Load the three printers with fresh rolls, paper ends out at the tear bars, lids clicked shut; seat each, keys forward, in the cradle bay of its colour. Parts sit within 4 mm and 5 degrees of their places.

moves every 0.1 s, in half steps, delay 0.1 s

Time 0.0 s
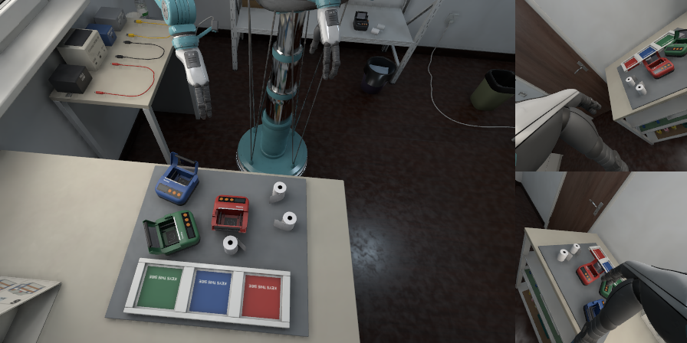C558 R462640400500600500528500404096t515488623i521606624m504606625e421582486 L546626426500600500472500596096t515512623i521394624m504394625e588603499

hold
R502500500 L504500501500506500500t500494501i500506501m500506500e516500496
R508500498 L511500501500514500500t500489501i500511501m500512500e540498488
R518500498 L524500504500532500500t500489501i500512501m500512500e568496491
R528500495 L536500505500552500500t500488500i500512500m500512500e589494501
R537500493 L548500509500566500500t500495500i500502500m500501500e607488506
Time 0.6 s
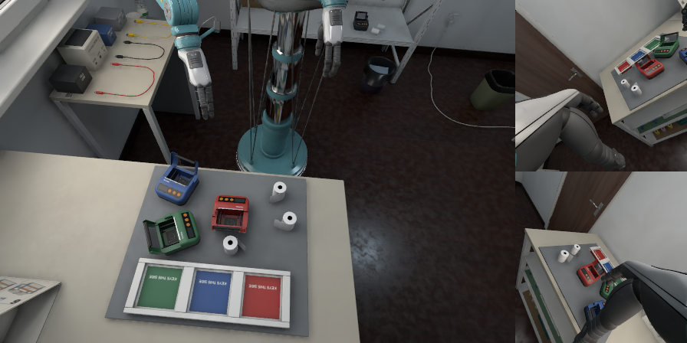C558 R465640399500600500528500404096t515488623i521606624m504606625e422583485 L550626427500600500489500599080t515501624i521407626m504406625e596603497

R548500492 L554500509500576500500t500481500i500511500m500506500
R557500490 L556500509500580502500t500497500i500503500
R565498488 L558500508500582502500t500489500i500507500
R571498488 L558500510502582501500t500505500i500498500m500502500
R575500487 L558500510502580500500
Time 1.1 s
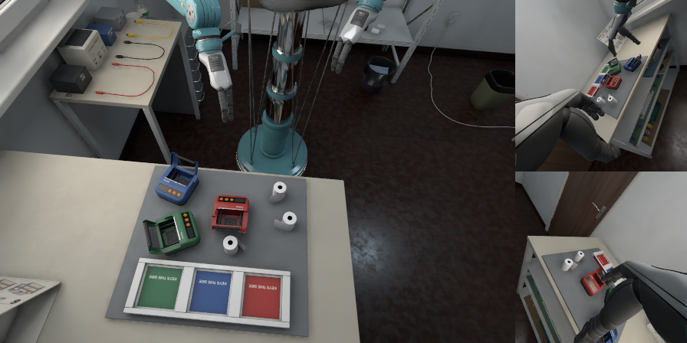C558 R479640397500600500528500404096t515488623i521606624m504606625e430590481 L564626429501600500557500582058t515487625i521416626m504413625e625596499

R575500487 L556500509500580500500
R573500486 L556500509500582502500
R573500486 L558500508502582501500
R571500488 L558500508502582501500e516470471
R565500490 L556500509500582500500
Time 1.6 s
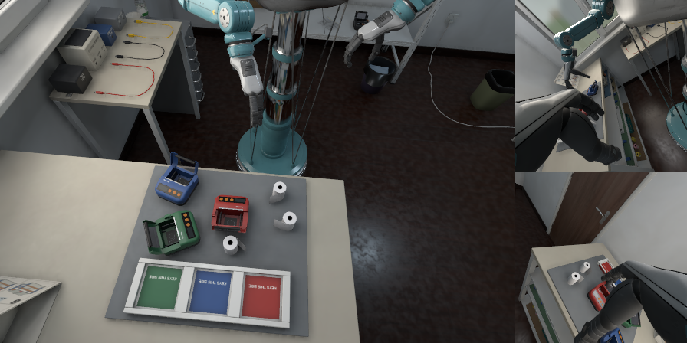C558 R499640393500600500528500404096t515488623i521606624m504606625e445598473 L579626432500600500597500522064t515493625i521413626m504413625e643581494

R559500489 L554500509500582500500
R551498489 L554500511502582500500
R541500492 L556500511502582500500
R532502496 L552500510500576500500
R524500496 L545500507500568498500
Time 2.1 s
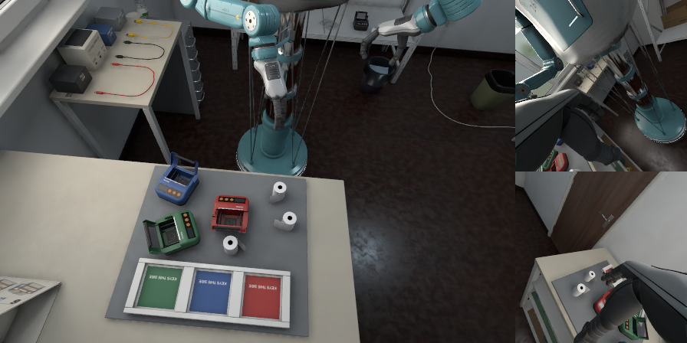C558 R513640391500600500528500404096t515488623i521606624m504606625e457602468 L594626435499600500587501450064t515493625i521413626m504413625e642575484

R518500498 L534502506500554498500
R512500497 L526502504501538498500
R508500498 L516500504501524498500
R506500500 L509500502500514500500
R504500501 L504500501500506500500
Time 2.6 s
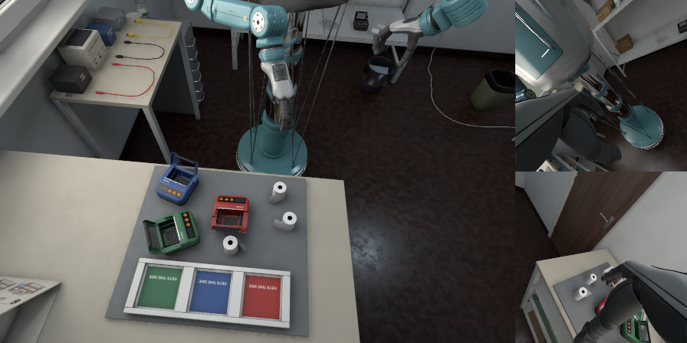C558 R517640390500600500528500404096t515488623i521606624m504606625e461602467 L601626436500600500562500421064t515493625i521413626m504413625e640572479

hold
hold
hold
B502498498
B508492492
B516483485
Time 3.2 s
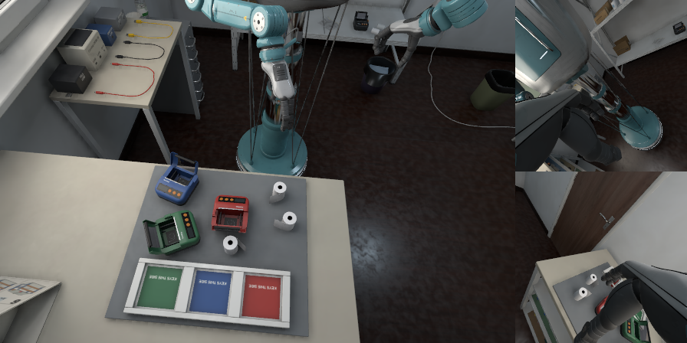C558 R516640390500600500527500404096t515488623i521606624m504606625e461602466 L601626436500600500560500420064t515493625i521413626m504413625e639571478

B524474477
B531467471
B536461465
B539457461
B541454459
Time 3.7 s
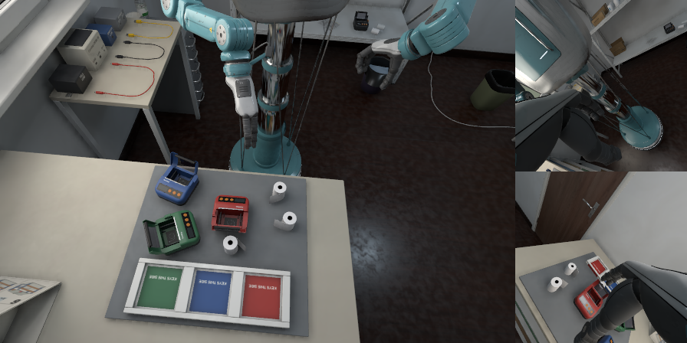C558 R491640373500600500517500401096t515488623i521606624m504606625e446602456 L580626409500600500552500414064t515493625i521413626m504413625e625571451

B542453458
B542453458
B541455460
B537459463
B533464468
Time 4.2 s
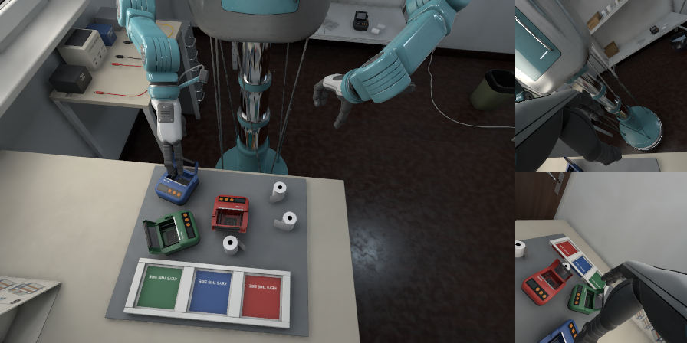C558 R449640352500600500501500400096t515488623i521606624m504606625e419602442 L543626374500600500537500407064t515493625i521413626m504413625e594571408

B527470473
B520478480
B513486487
hold
hold
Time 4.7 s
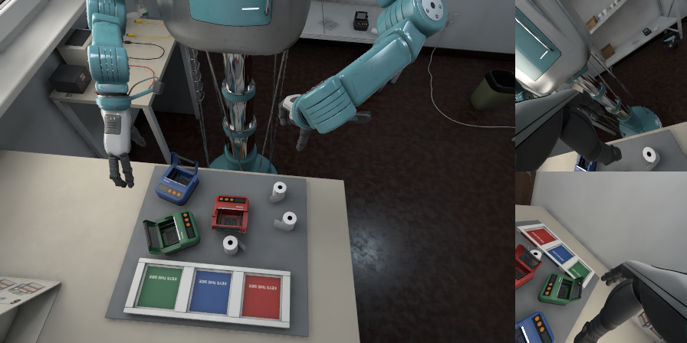C558 R427640345500600500493500400096t515488623i521606624m504606625e402602436 L522626359500600500530500404064t515493625i521413626m504413625e573571386

hold
hold
hold
hold
hold
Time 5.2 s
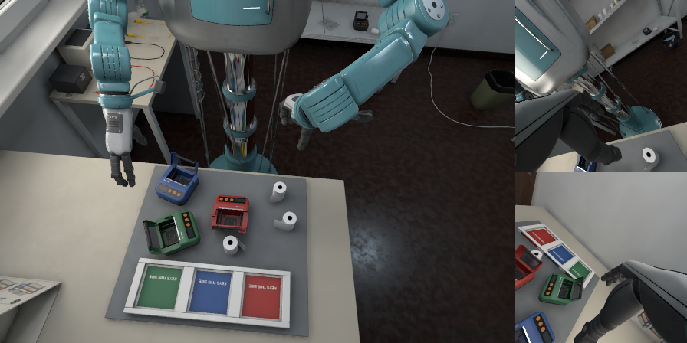C558 R428640345500600500493500400096t515488623i521606624m504606625e402602436 L523626359500600500530500405064t515493625i521413626m504413625e573571386

hold
hold
hold
hold
Re500506498 Le502504500
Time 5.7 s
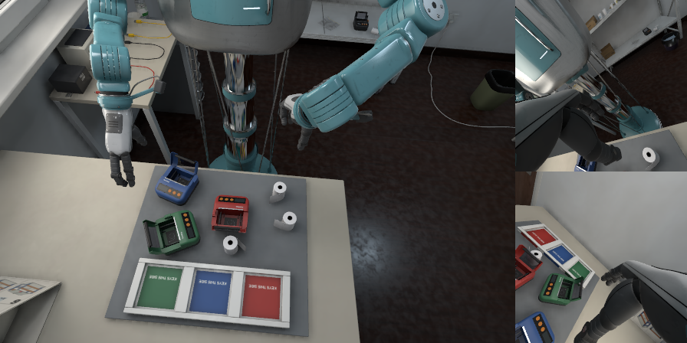C558 R428640345500600500493500400096t515488623i521606624m504606625e402602436 L523626359500600500530500405064t515493625i521413626m504413625e573571386

hold
R500498500e497512497 L500498500e504510499
Re497514495 Le503510497
Re499518494 Le503514497
Re499518494 Le503512497
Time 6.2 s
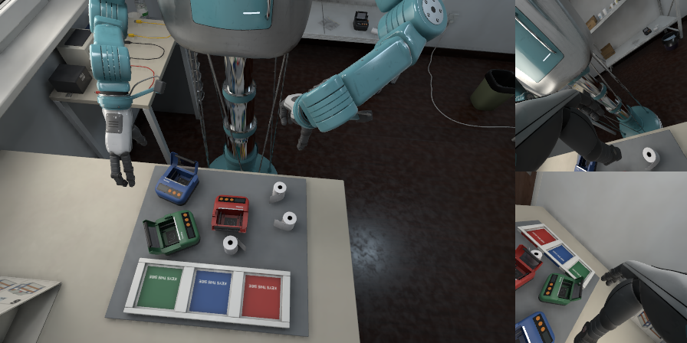C558 R428640346500600500493500400096t515488623i521606624m504606625e401605436 L523626360500600500530500405064t515493625i521413626m504413625e574573385

Re499520494 Le505514497
Re498522492 Le505516497
R500498500e498524490 Le505518497
Re498526490 Le505520495
Re497526488 Le505520495
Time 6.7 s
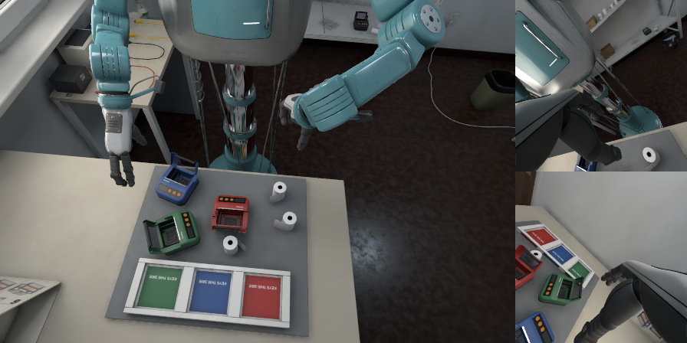C558 R428640345500600500493500400096t515488623i521606624m504606625e401610434 L523626360500600500530500405064t515493625i521413626m504413625e575577384

Re497528486 Le505522495
Re496530484 L500498500e505524495
Re498532484 Le504526493
Re498534482 Le504526493
Re499534480 Le502526491
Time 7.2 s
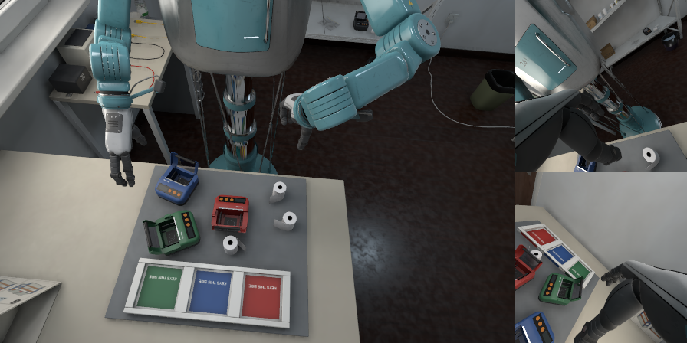C558 R428640346500600500493500400096t515488623i521606624m504606625e400618431 L523625360500600500530500405064t515493625i521413626m504413625e576583383

Re499534480 Le502528491
Re499534478 Le502526491
Re500534475 Le502528491
Re500534475 Le501526489
Re500534473 Le503524489
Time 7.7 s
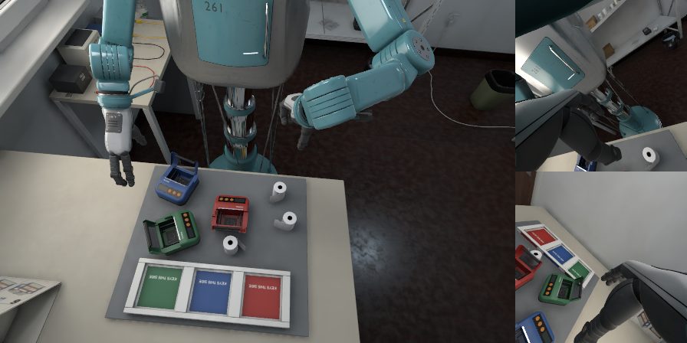C558 R428640346500600500493500400096t515488623i521606624m504606625e399627425 L523625359500600500530500405064t515493625i521413626m504413625e577591381

Re501534471 Le505520488
Re501534471 Le505518488
Re501532469 Le505514488
Re502530468 Le505512488
Re502528468 Le505512488
